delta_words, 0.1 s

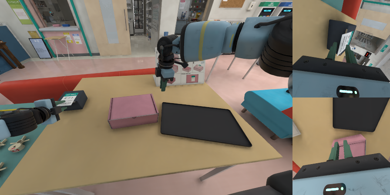R 89 308 431, 0 100 1, 16 1 -99, 15. L -462 388 379, -12 47 87, -7 -88 47, 27. Base. Head -9 41. Camera 1251, 0 66 75, 100 0 0

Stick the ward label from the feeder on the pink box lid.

R right 0 tipaway 0 L close 27 B500500500
